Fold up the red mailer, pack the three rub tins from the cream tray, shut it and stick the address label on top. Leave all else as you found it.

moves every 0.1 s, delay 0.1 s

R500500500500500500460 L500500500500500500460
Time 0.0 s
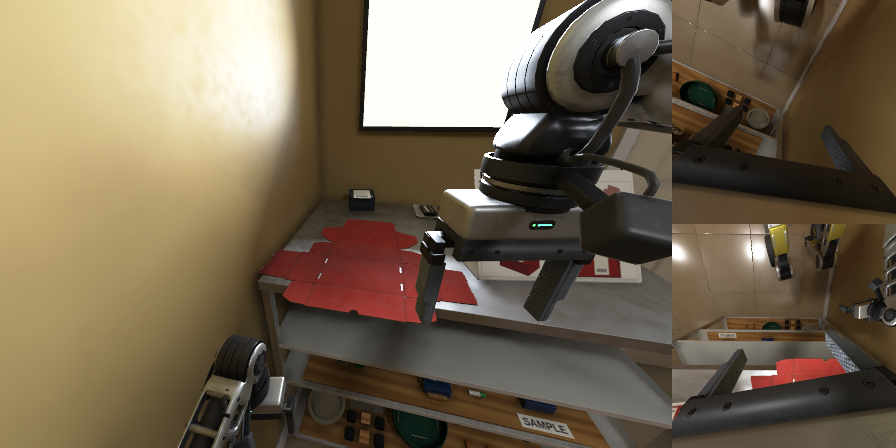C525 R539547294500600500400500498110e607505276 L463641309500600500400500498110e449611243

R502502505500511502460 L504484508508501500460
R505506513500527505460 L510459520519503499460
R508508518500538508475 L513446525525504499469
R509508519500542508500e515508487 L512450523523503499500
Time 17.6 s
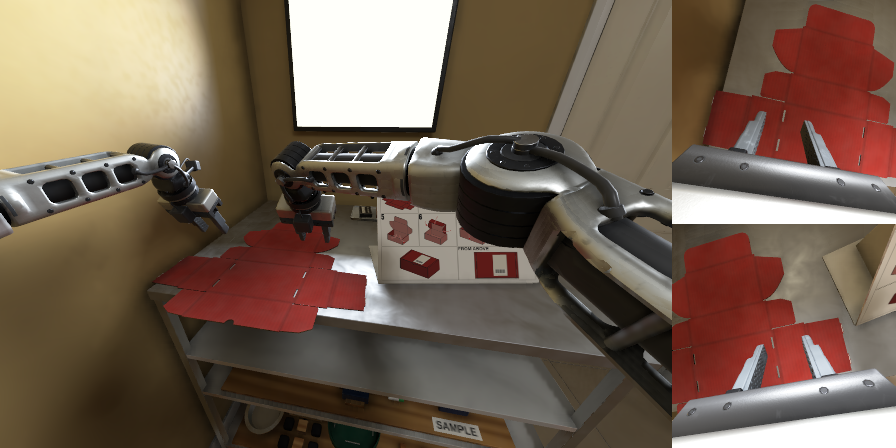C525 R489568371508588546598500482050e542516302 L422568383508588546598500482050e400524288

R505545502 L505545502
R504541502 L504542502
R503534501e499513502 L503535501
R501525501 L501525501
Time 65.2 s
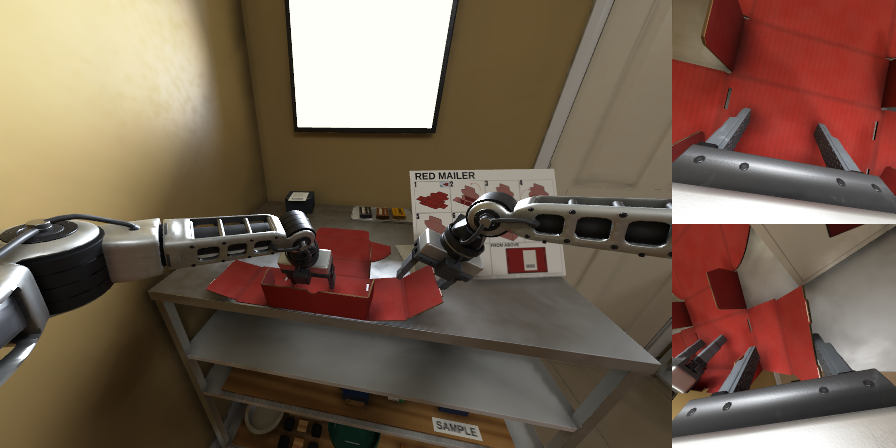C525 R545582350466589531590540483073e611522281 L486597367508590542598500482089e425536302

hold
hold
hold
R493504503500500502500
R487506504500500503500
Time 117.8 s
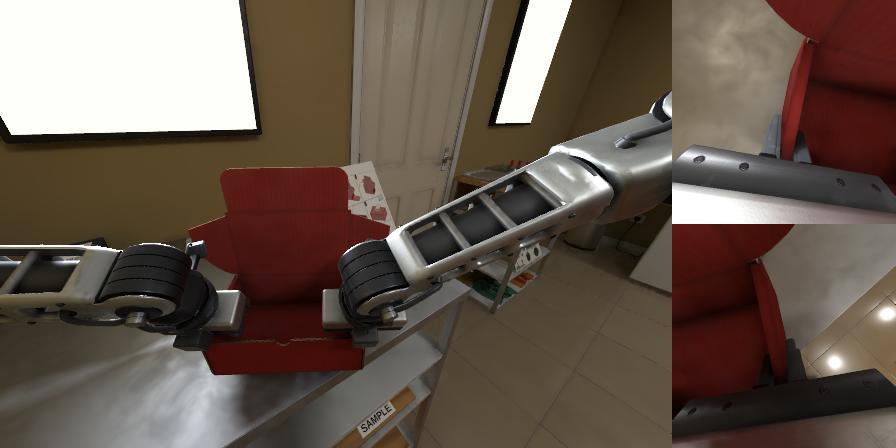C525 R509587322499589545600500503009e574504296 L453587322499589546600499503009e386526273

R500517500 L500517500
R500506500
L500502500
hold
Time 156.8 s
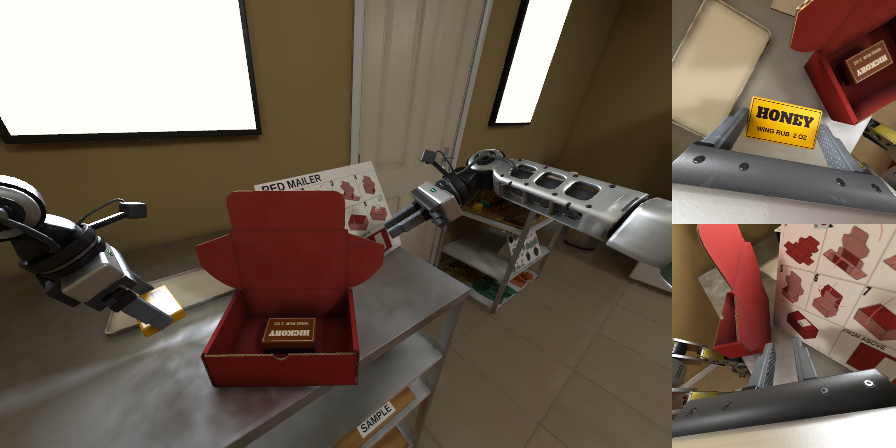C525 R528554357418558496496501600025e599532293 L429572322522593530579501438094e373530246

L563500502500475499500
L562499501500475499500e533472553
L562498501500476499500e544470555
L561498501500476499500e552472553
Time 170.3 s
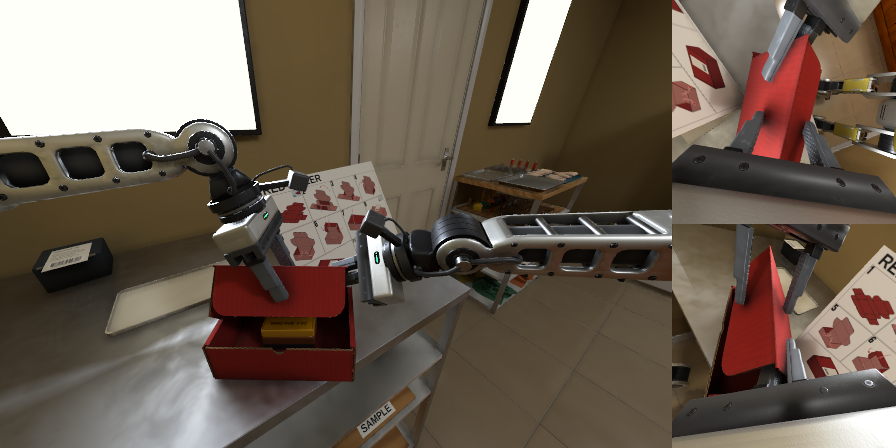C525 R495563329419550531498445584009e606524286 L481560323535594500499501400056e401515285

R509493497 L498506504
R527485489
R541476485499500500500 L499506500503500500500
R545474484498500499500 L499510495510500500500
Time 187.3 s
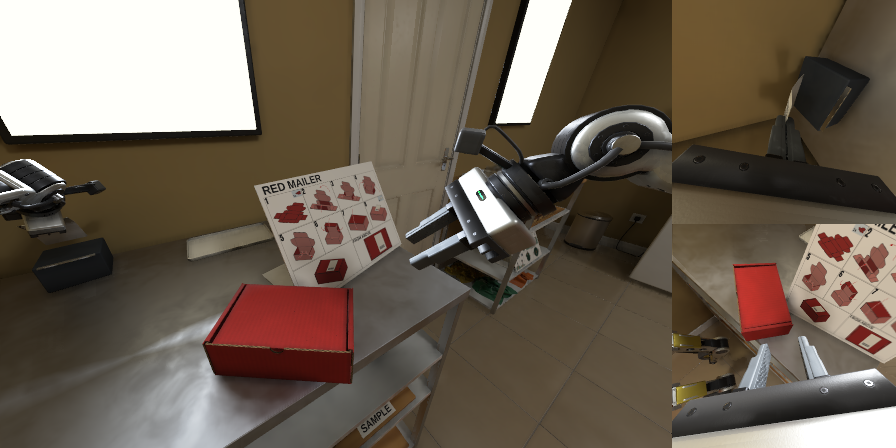C525 R529545323438573530511471595040e621520265 L332555370429555544537582456000e388524275

hold
hold
R505502503494509501460 L523500498500503500500
R509503505488518503500 L547500496500507500500
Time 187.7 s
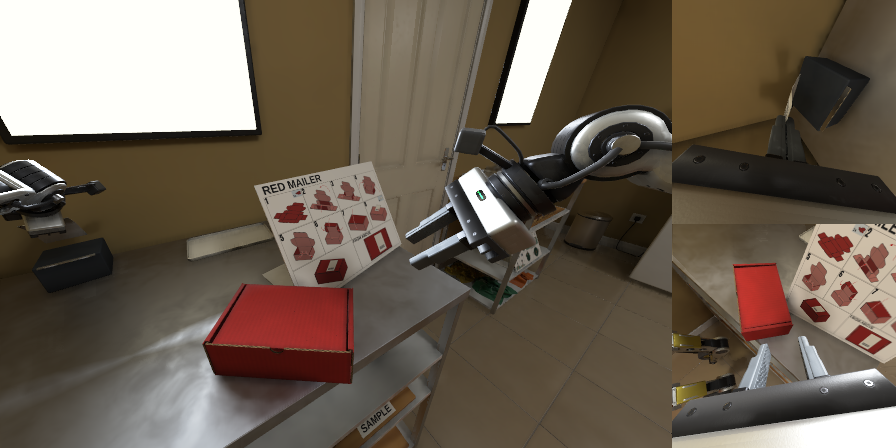C525 R530545323438573530512471595038e621520265 L333555369429555544537582456000e388524275

R512503506484523504500 L559498494500509500500
R513504506483525505500 L561499494500509500500
R513504506483525505500 L564500494500510500500e495494489
R513505506483525505500 L565500493500510500500e498493493
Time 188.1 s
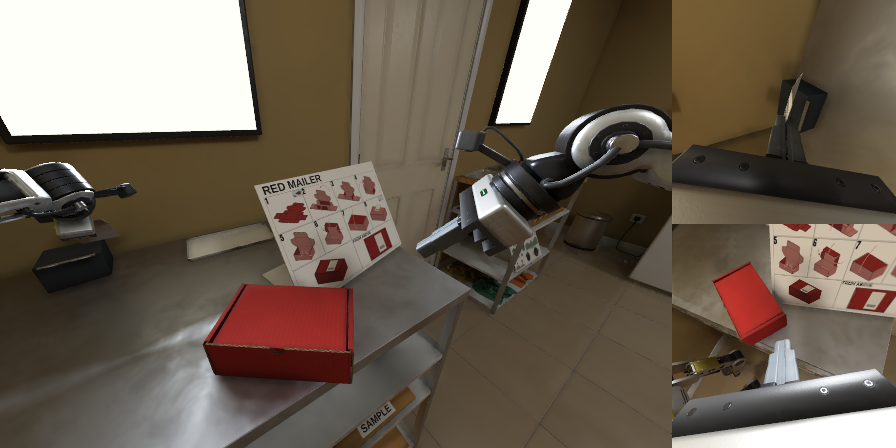C525 R535547326444576532545495589000e621519264 L358555367436555553530582452000e383521267

R513504506483525504500 L565499493500510500500e500494497
R513504506483525504500 L565500494500510500500e503494502
R512504506483526505500 L565500494500510500500e506493507
R513504506483526505500 L565499494500510500500e509492510
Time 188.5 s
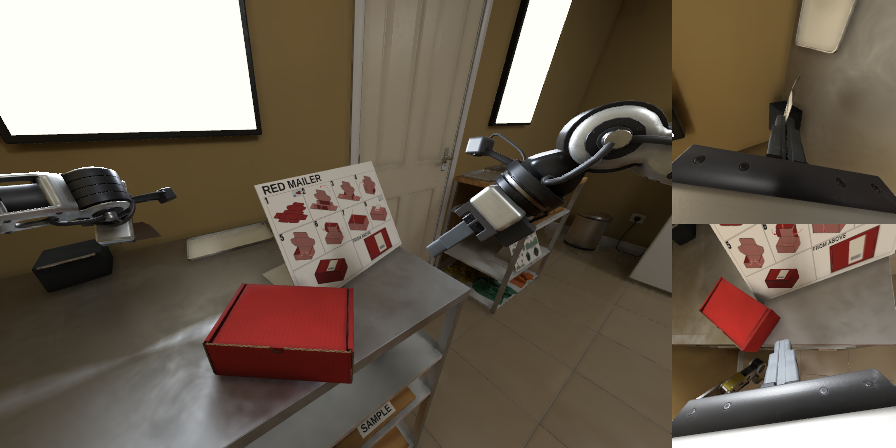C525 R541549329452581532577522560000e620517264 L389554364445554563522583448000e383518267

R513504505483525504500 L565499494500510500500e511492513
R513505505483525504500 L564500494500510500500e514491516
R512504505483525505500 L564500494500510500500e517490518
R512504505483525505500 L564500494500509500500e520490520
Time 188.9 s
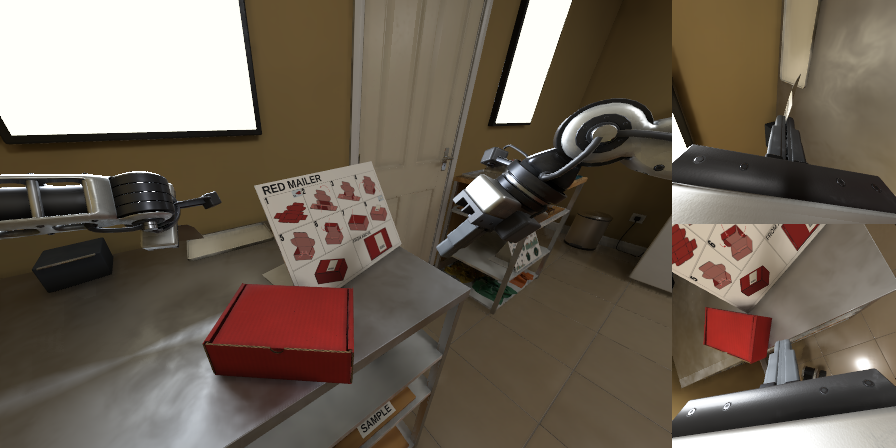C525 R546551331457586528589537526000e620516264 L413554362454554570515583446000e387515271

R509503503488518503500 L546500495500507499500e516493515
L520500498
R500500500499501500500
L498500500500500500500
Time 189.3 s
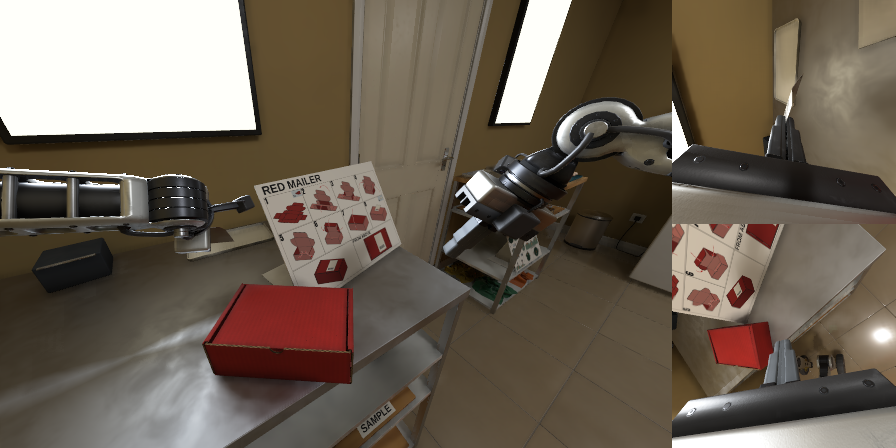C525 R549552332459588525591542502000e619515265 L428554360460554574511583445000e393512277

R500500500500500500500
B494500502
B481500508
L500499499 B465500515
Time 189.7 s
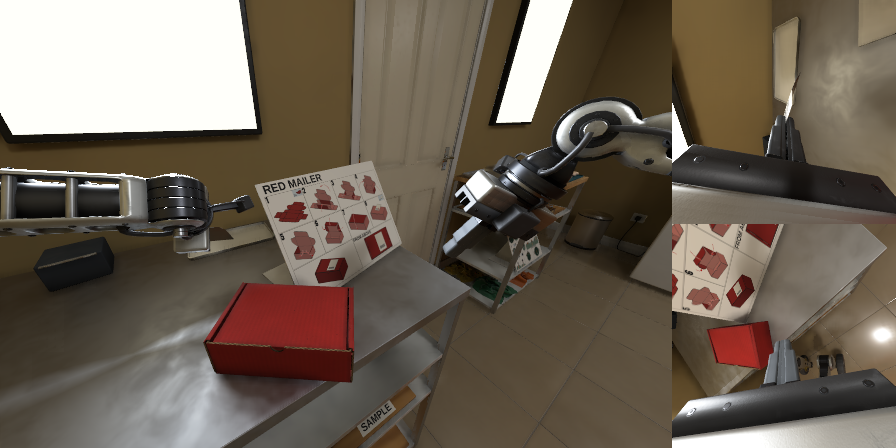C526 R548552331459588525591542502000e619515264 L428554360460554574511583445000e393512276

B453499520
B447499521
R500500500 L499500499 B450499520
L500500500 B459499517
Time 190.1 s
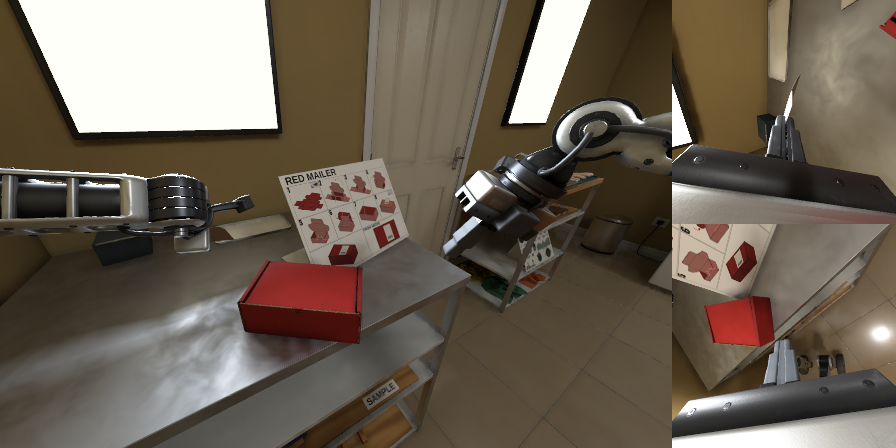C525 R548551332459588525591542502000e619515267 L428554360460554574511583445000e394512281

R500501501 B474499511
hold
hold
hold
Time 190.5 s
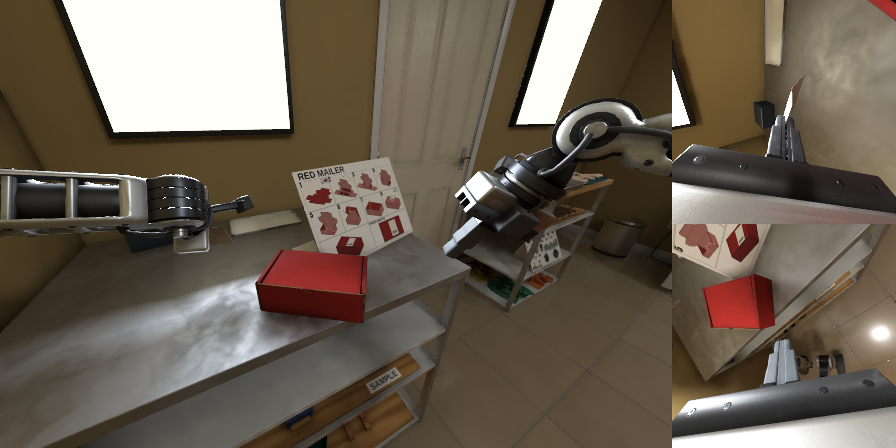C525 R548552332459588525591542502000e619515265 L428554360460554574511583445000e393512277

hold
hold
hold
L521500498500503500500
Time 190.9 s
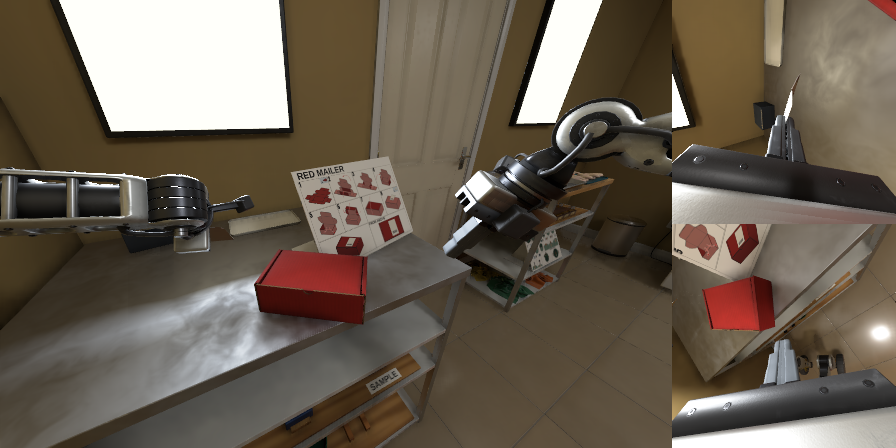C525 R548552332459588525591542502000e619515265 L428554360460554574511583445000e393512277

L542499496500506500500
L552499494500508500500
L551500494500508500500
L550500495501508500500e527492517
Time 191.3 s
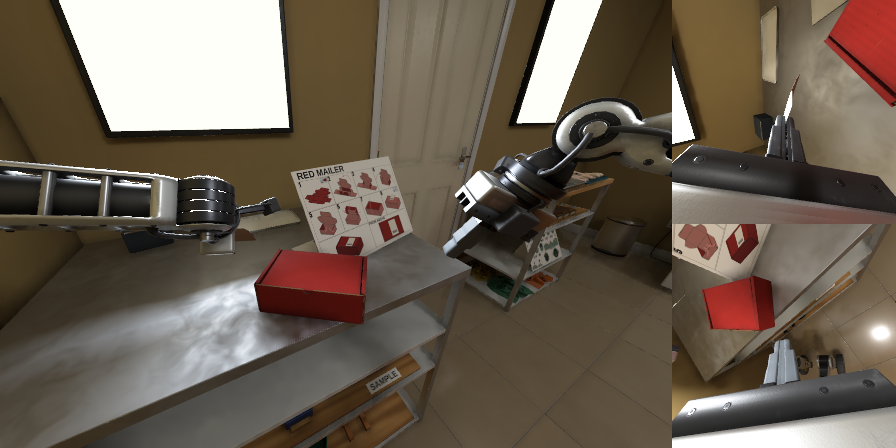C525 R548552332459588525591542502000e619515265 L447554358467554578505583444000e402510284

L551499495501508500500e529491516
L551498495500508500500
L550499495500508500500
L550500495500508500500
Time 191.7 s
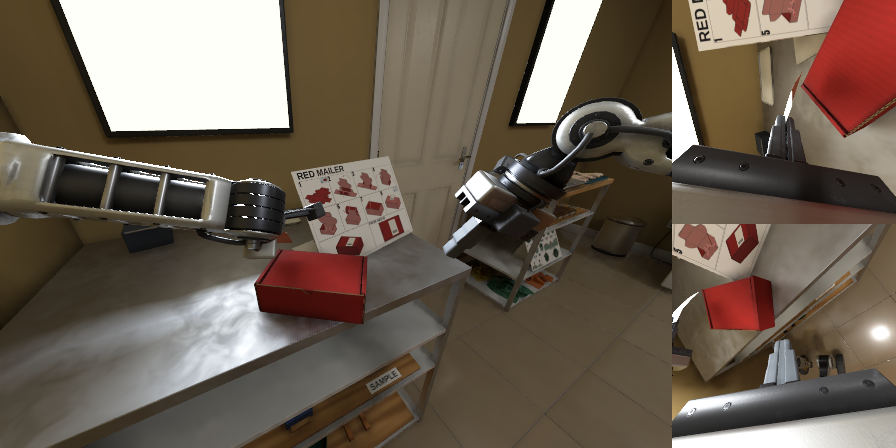C525 R548552332459588525591542502000e619515265 L466553356475553581499583445000e411507289

R498500503 L550500494501508500500
R485501517499501501500 L548502494501507500500
R471502532497502502500 L543507495500507500500
R463503540496503503500 L527517497500505500500e520506508
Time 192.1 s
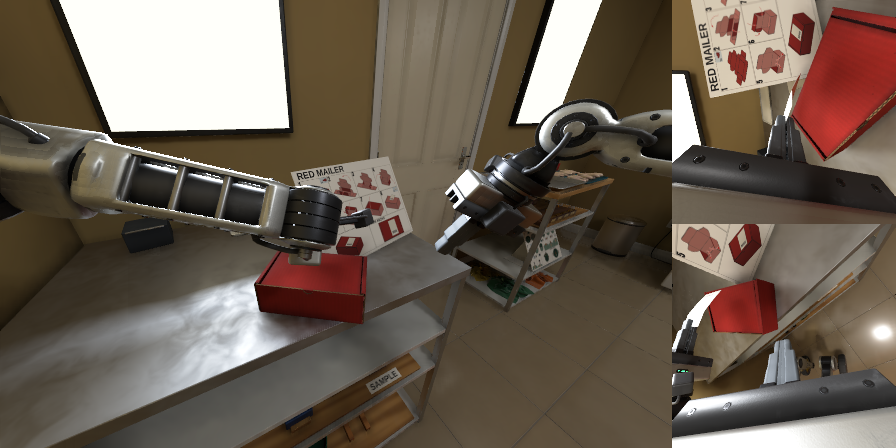C525 R542552338458588524590543500000e613513272 L489555353485553584492584446000e428508296

R462502541497503503500 L511524498e510508506
R463502541497503503500 L502520497
R463502541497504503500 L499515495
R463503541497504503500 L498514491
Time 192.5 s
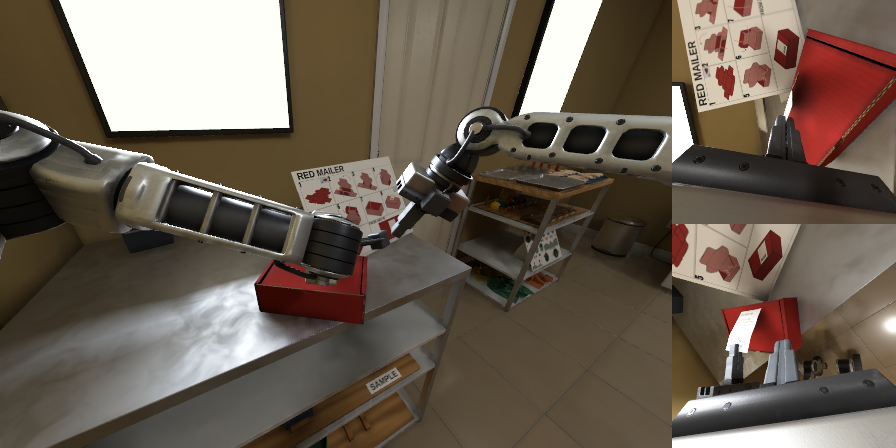C525 R529553354456587521588546494000e601511285 L492562352487552584491584446000e432510297

R461504538497503503500 L498516489
R458510530498502503500 L498518490
R454516521499502502500 L499518492
R453522512 L499517495
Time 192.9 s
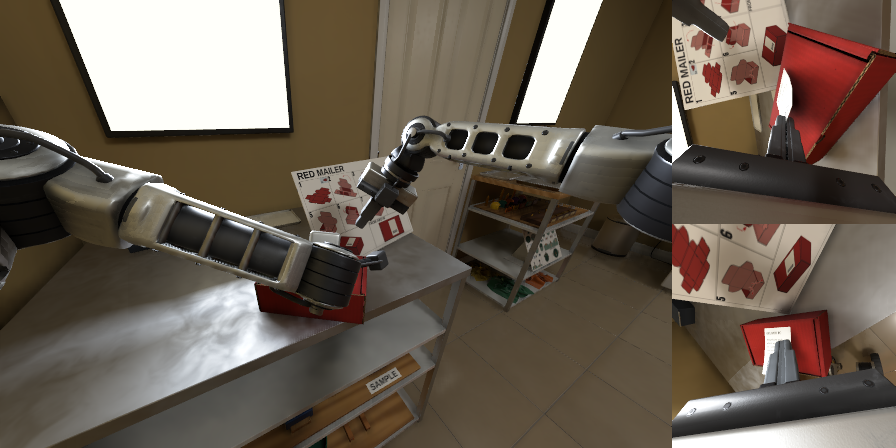C525 R512556368453586519586550489000e582513298 L491569348487552584491584446000e432513299

R455526504 L499515497
R472531498 L500509499
R489534494e500509502
R499530495 L500500500
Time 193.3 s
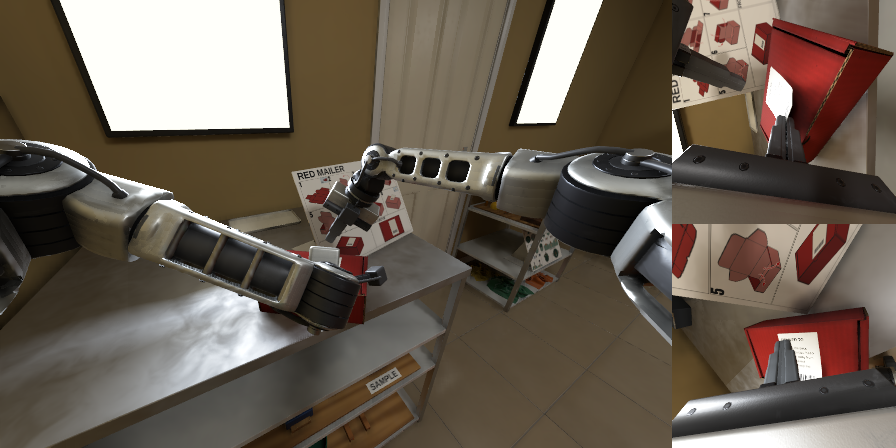C525 R497568369453586519586550488000e569518303 L491574347487552584491584446000e433516300

R501523497
R501518499
R501515500
R500508500
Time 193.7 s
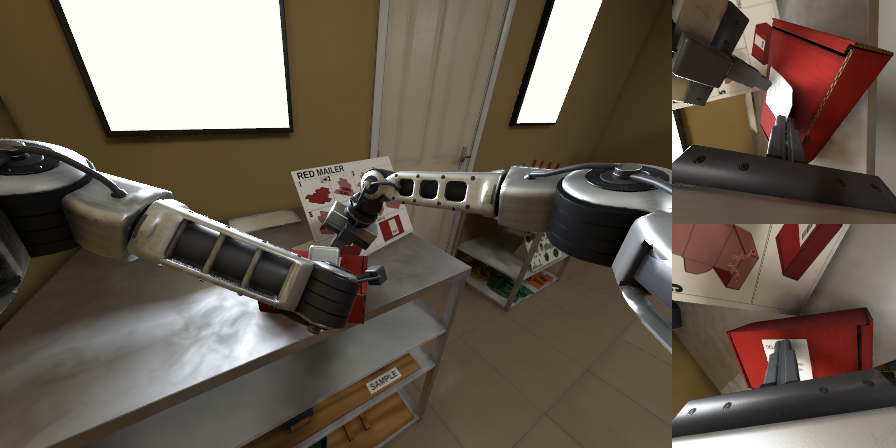C525 R496577368453586519586550488000e570522304 L491574347487552584491584446000e432516300

hold
L500501500
hold
L500500500500500500526
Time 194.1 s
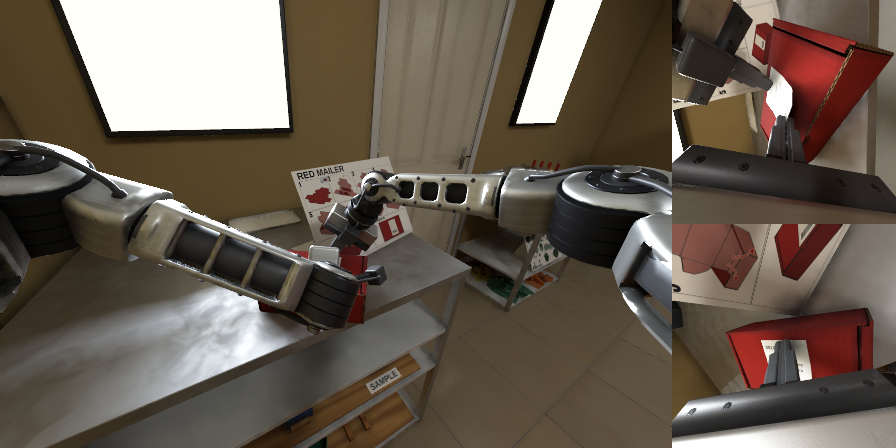C525 R496577368452586520586550488000e570522304 L491574347487552584491584446000e432516300

hold
hold
hold
L500501499
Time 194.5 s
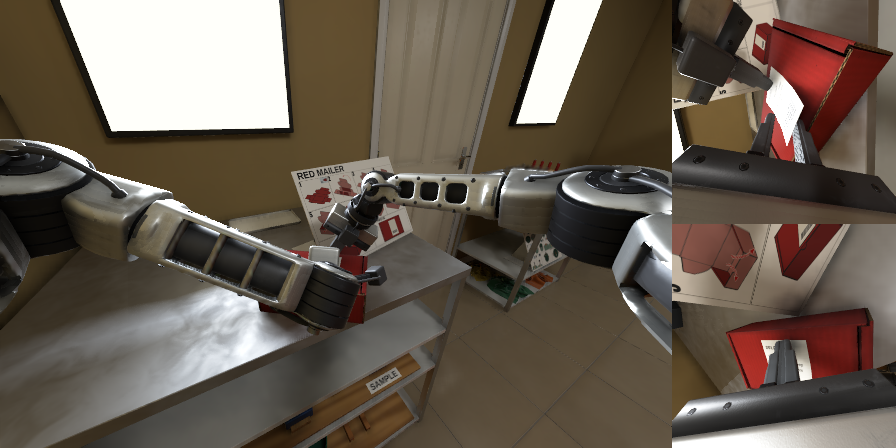C525 R496577368452586520586550488000e570522304 L491574347487552584491584447026e432516300

L498501486
L495499472
L491491465499500499500
R500504500 L487484466498500497500
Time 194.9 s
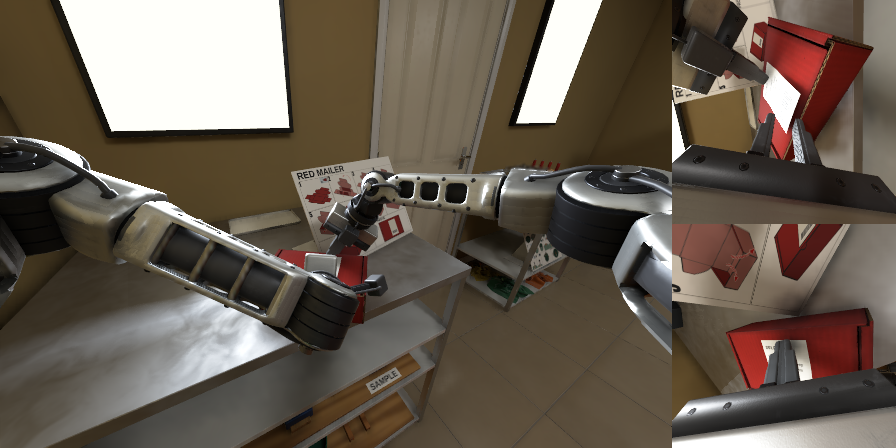C525 R496577368452586520586550488000e570522304 L490573339487552584491584446026e432515300

R500496499 L479474485497499493500e466483485
R499488496 L471469505495498489500
R496489482 L469467516493498486500
R495497469 L472471517492498484500
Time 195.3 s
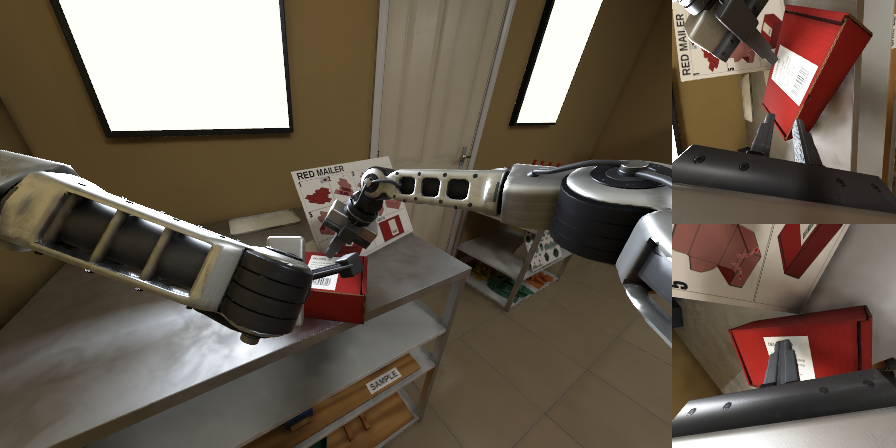C525 R496575366453586519586550488000e571521303 L480562334492558581503581442026e418510293

R497510474 L477477517493498483500
R499517489 L482483517493498483500
R499514498 L486488516492498483500
R500505500 L488490515492498484500
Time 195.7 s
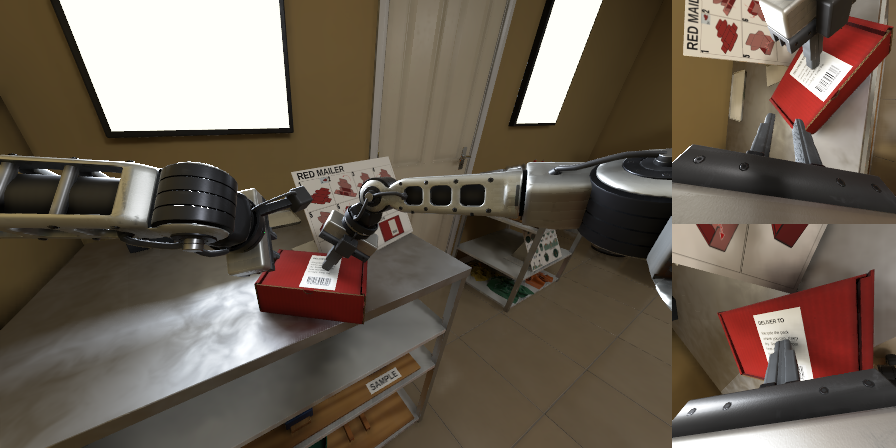C525 R495578358453586520586550488000e575518301 L471553342506567574523571433026e399512283

R500496499 L490492515493498484500
R499487496 L491493515493498483500
R497488482 L492493513492498483500
R495497470 L493493512492498483500
